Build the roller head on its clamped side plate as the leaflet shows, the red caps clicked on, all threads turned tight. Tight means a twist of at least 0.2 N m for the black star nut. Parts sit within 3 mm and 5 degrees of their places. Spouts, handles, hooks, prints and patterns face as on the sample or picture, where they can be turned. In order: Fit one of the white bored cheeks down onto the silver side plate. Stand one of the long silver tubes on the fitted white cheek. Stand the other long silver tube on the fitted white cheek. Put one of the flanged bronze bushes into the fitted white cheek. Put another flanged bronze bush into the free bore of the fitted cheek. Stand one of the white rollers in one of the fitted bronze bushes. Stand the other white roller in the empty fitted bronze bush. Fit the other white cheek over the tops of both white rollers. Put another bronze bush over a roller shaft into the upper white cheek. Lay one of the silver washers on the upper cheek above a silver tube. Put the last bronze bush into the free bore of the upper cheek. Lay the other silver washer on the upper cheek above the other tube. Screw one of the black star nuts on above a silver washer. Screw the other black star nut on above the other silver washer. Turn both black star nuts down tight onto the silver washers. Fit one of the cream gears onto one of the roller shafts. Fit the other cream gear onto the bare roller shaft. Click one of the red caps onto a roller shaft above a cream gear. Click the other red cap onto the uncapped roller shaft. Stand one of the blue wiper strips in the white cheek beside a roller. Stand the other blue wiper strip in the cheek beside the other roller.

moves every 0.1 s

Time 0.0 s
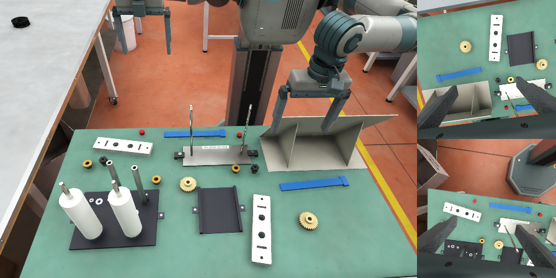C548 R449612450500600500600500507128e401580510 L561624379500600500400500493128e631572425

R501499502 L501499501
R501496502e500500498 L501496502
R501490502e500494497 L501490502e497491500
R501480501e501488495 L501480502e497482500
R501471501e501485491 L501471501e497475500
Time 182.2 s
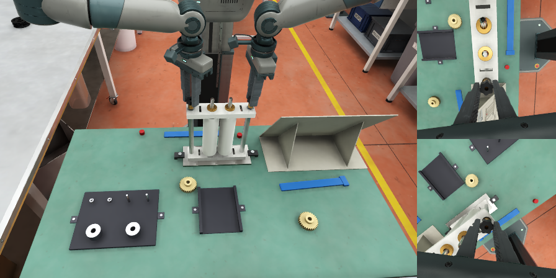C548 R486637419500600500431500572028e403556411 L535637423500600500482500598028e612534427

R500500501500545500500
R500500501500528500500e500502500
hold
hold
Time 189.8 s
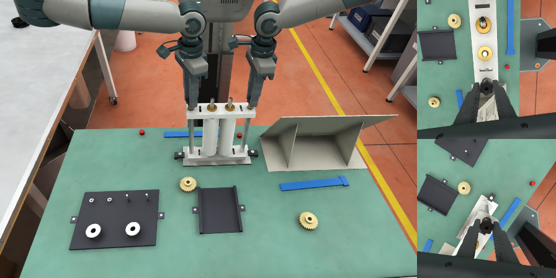C548 R486638419499600500455500590028e403557411 L535638423500600500483500599028e612534427

hold
hold
hold
L500499502500488500512
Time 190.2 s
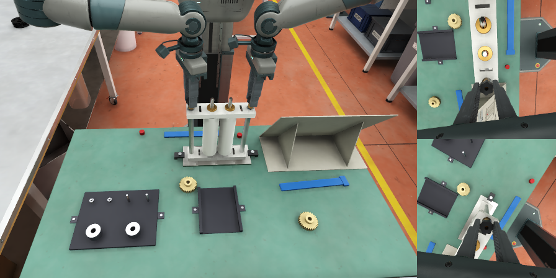C548 R486638419499600500458500591028e403557411 L535638423500600500483500598028e612534427

L500499502500475500500
L500499501500457500500e500502499
L501499500500443501500
L501500500500434501500e502501501
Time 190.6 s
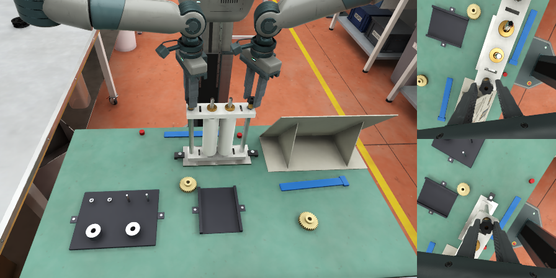C548 R486638419499600500458500591028e403557411 L535637423500600500447500585040e612534426

L501500501500430501500
L500500502500430500500
L500499501500429500500e500502499
L500499501500429500500
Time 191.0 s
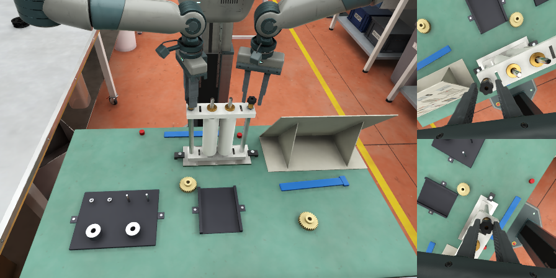C548 R486638419499600500458500591028e403557411 L535638423500600500401500512040e613535427

R501499501500498500512 L500499501500429500500e500502499
R501499501500489500500 L500500502500429501500
R500499501500476500500 L500500501500429501500e501503500
R500499501500458500500 L501499501500429501500
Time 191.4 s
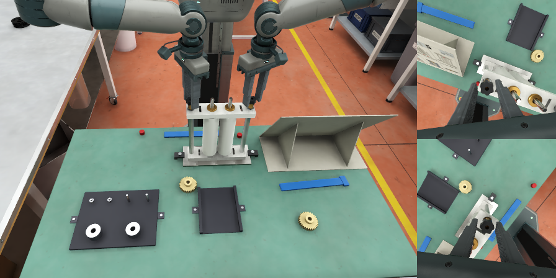C548 R486638419499600500445500583040e403557410 L536638423500600500423500436040e613536427

R499499502500444500500 L500499501500429500500e501500500
R500499502500435500500 L500499502500429500500
R500499502501432500500e498496500 L499499502500429500500
R500500501501430500500e500494499 L500499501500430500500e502502500
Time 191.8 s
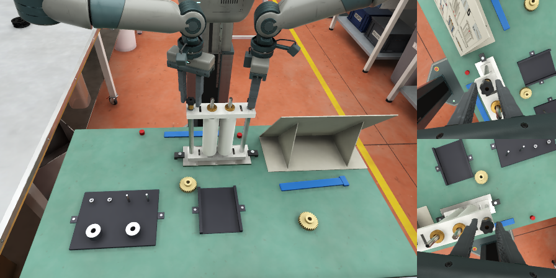C548 R486637419500600499407500536040e403556411 L536638423500600500482500402040e613536427

R500500501500430500500 L500499501500430501500
R500499501500430499500 L500499501500429501500e501503500
R500499501500430499500 L500500501500429501500
R500499501500430500500e500494500 L500499501500429500500e501501500
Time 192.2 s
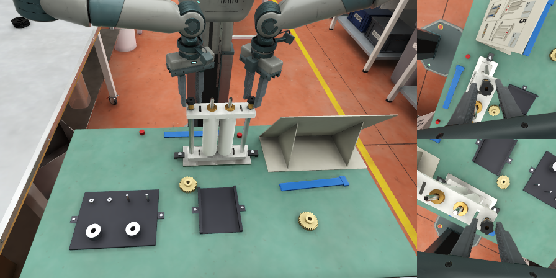C548 R486638419500600500414500450040e403554411 L536638423500600500566500425040e614537427

R500499501500430500500 L500499501500429500500
R500499501500430500500 L500499501500429500500
R500499501500430500500e500496500 L500499501500429500500e502503500
R500499501500430500500 L500500501500429500500
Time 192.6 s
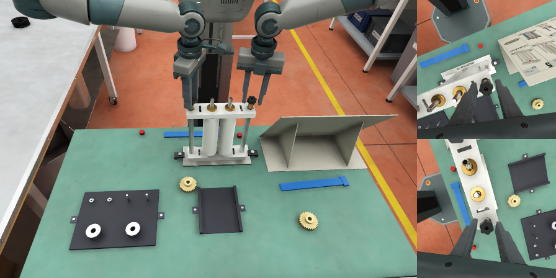C548 R486638419500600500475500403040e403552411 L536638423500600500600500496040e614538427

R500499501500430500500e501494500 L500499501500431500500e499503499
R500499502500429500500 L500499502500440500500
R500499502500429500500 L500499501500453500500
R500500502501430500500e501495499 L500500502500471500500
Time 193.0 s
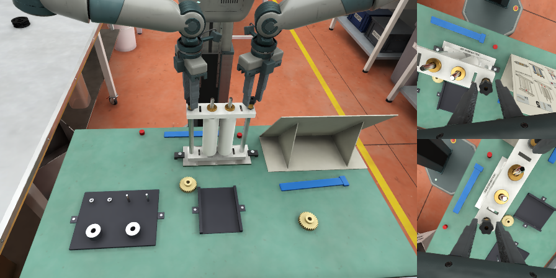C548 R486638419500600500552500415040e404551411 L536638423500600500582500557040e615539427

R500500501501430500500 L500500501500487500460
R500499501500430500500 L500499501500506500500
R500500501500430500500 L500500501500523500500
R500499502500430500500 L500500502500542500500e499498501
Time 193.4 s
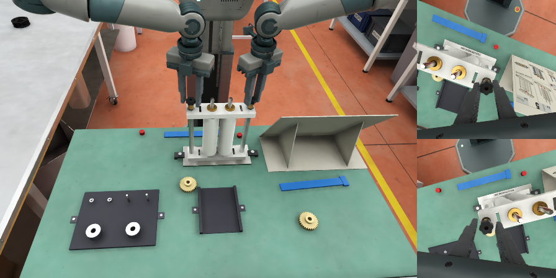C548 R486638419500600501595500468040e404549410 L535638423500600500583500556028e614539426

R500499501500430500500e502496500 L500500502500557500500
R500499501500430500500 L500500502500566500500
R500498501500431500500 L500500502500570500500
R500499501500441500500 L501500502500571500500e499499500
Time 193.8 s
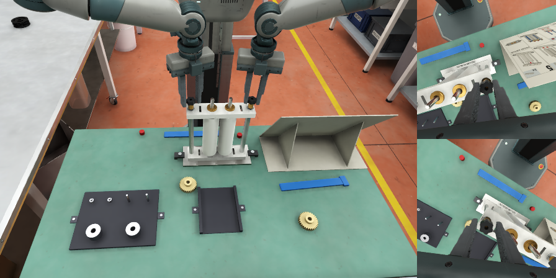C548 R486638419500600500585500553040e405548410 L535638423500600500598500481028e614538427

R501499501500453500500e501497500 L501500502500571500500
R500499501500471500500 L501500502499571500500
R500499502500487500460 L501500502499571500500e499499500
R500499502500506500500 L501500502499571500500
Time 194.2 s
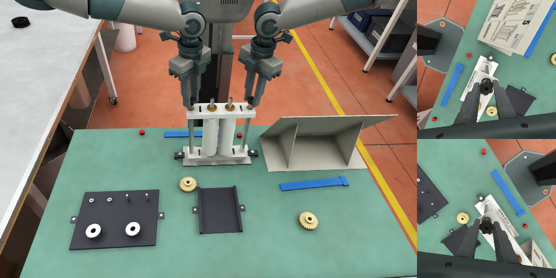C548 R486638419500600500563500577028e405547410 L535638423500600500555500416028e614537427

R501499501500523500500 L501500502499571500500
R501499501500542500500 L501500502499571500500e500498500
R501499502500556500500 L501500502499571500500
R501499502500565500500e499504500 L501500502499571500500
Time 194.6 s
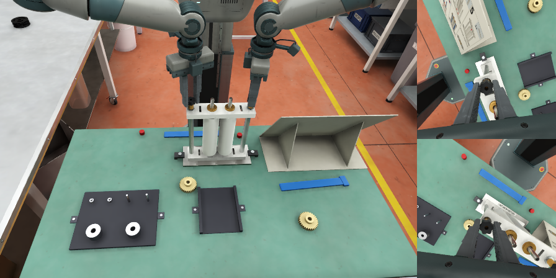C548 R486638419500600500591500541028e405548410 L535638423500600500478500403028e613536426

R501499502500568500500 L501500502499571500500
R501499502500570500500 L501500501499571500500
R501499502500570500500e499504500 L501500501499571500500e501498501
R501499502500570500500 L501500501499571500500
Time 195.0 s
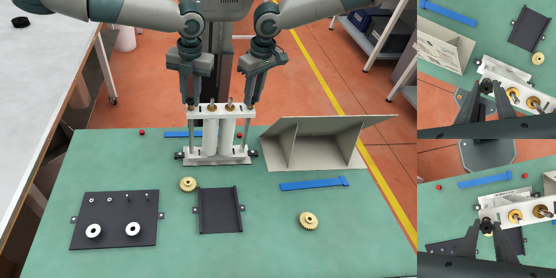C548 R486638419500600500593500464028e404550410 L535638423500600500414500448028e613536426

R501499502500570500500 L501500501499571500500
R501499502500570500500e499505500 L501500501499571500500e499500500
R501499502500570500500 L501500501500571500500
R501499501500570500500 L501500501500571500500e500498500
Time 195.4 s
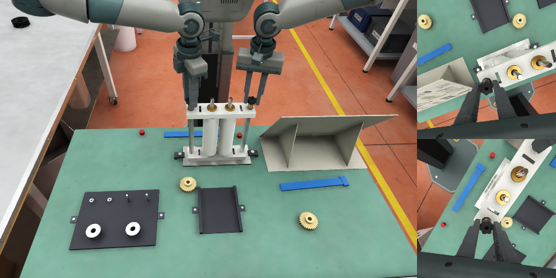C548 R486638419501600500549500413028e403551411 L535638423500600500401500516028e612535426

R501499501500570500500 L501500501500570501500
R501499501501570500500e500504500 L500500501500571500500e500498500
R501499501501570500500 L500500501500569500500
R501499501501571500500 L500500501500560500500e498498499
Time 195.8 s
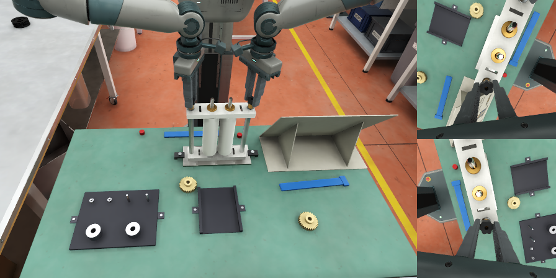C548 R486638419501600500463500407028e403552411 L535638423500600500451500587028e612535426

R501499501501571500500 L500500501500547500500
R501499501500571500500 L500500502500529500500
R501499501500570500500e500507500
R501499501500570500500 Le501501500
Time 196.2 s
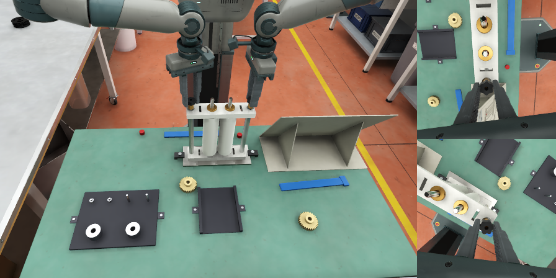C548 R486638419500600499408500462028e403554411 L535638423500600500482500598028e612534426

R501499501500570500500
R501499501500570500500
R501499501500570500500
R501499501500570500500e500507499
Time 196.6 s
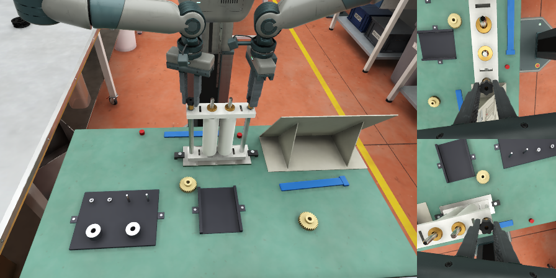C548 R486638419500600499408500539028e403556411 L535638423500600500482500598028e612534426

R501499501500569500500
R501499501500560500500
R501499501500547500500e500503500 Le500502500
R501499501500529500500
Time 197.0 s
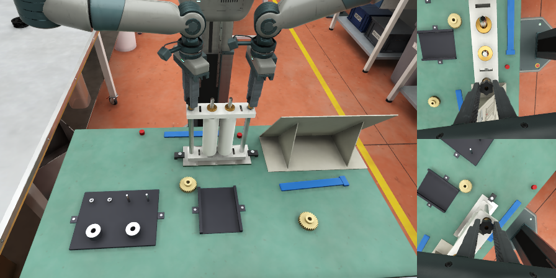C548 R486638419500600500450500587028e403558411 L535638423500600500482500598028e612534426

hold
hold
hold
hold
L500500502500489501512
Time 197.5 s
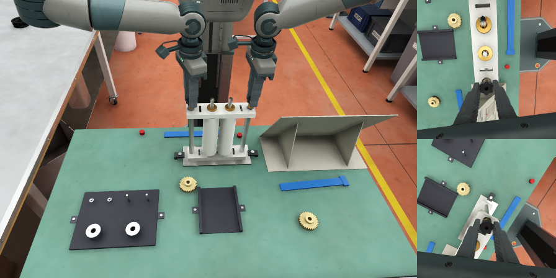C548 R486638419499600500458500591028e403557411 L535638423500600500482500598028e612534426

L500500502500476501500
L500499501500457500500
L501499500500443500500e500502500
L500499500500434500500
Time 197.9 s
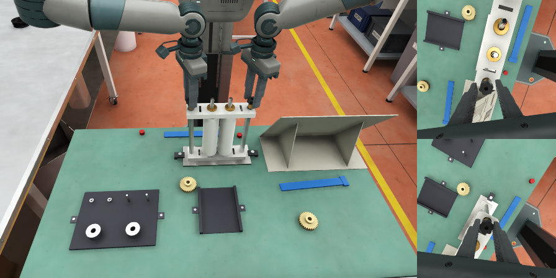C548 R486638419499600500458500591028e403557411 L535638423500600500454500589040e612535426

L500499501500431500500
L500499501500430500500e500502499
L501499502500429500500
L501500502500429500500e502500500
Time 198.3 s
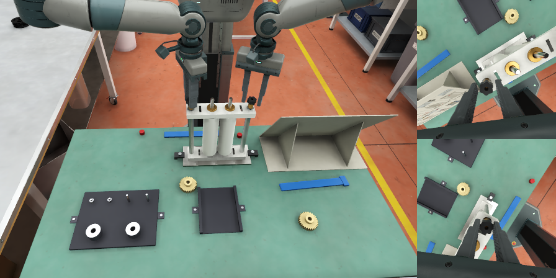C548 R486638419499600500458500591028e403557411 L535638423500600500402500522040e612535426

R501499501500498500512 L501500502500429501500
R501499501500489500500 L500499501500429501500
R500499501500476500500 L500499501500429501500e503503501
R500499501500458500500 L500499501500429500500
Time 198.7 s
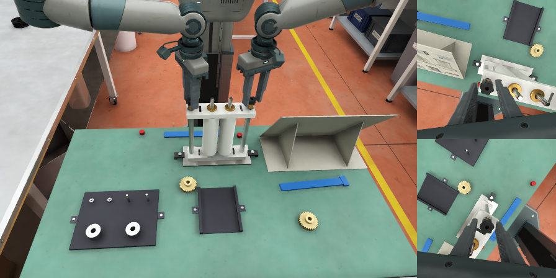C548 R486638419500600500452500588040e403557411 L536638423500600500412500453040e613536427

R499499502500444500500e500495500 L500499501500429500500
R499499502500435500500 L499499501500429500500
R500499501500432500500 L500499501500429500500e502502500
R500500501500430500500 L500500501500429500500
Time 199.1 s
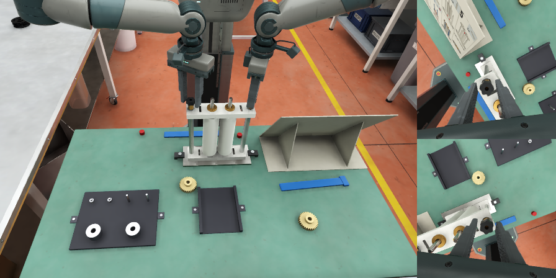C548 R486638419500600499406500535040e403556411 L535638423500600500482500402040e613537426

R501500501500430500500e501495500 L500499501500429500500
R500499501500430500500 L500499501500429500500e501503500
R500499501500430500500 L500499502500429500500
R500499501501430499500 L500499502500430500500e500501499
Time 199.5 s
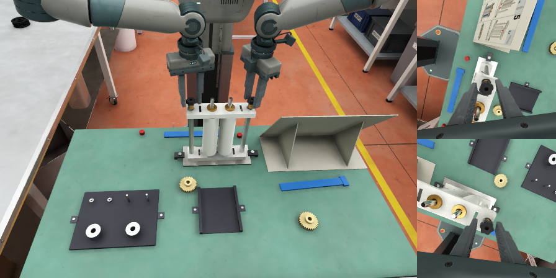C548 R486638419500600499409500458040e403554411 L536638423500600500558500419040e614537427

R500500502501430500500 L500500502500430500500
R500500502500430500500 L500500501500429500500
R500499501500430500500e501495500 L500500501500429500500e502504500
R500499501500430499500 L500499501500429500500
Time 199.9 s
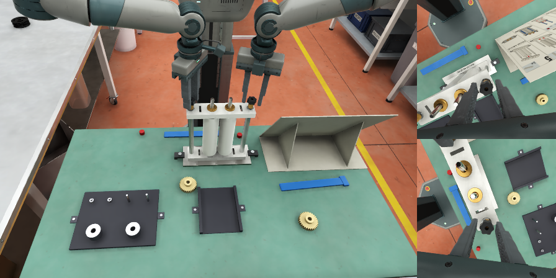C548 R486638419500600500466500406040e403553411 L536638423500600501599500486040e614539426

R500499501500430500500 L500499501499431500500
R500499502500430500500e501495500 L500499501499440500500e501502500
R500499501500429500500 L500499501500453500500
R500499501500429500500 L500499501500471500500
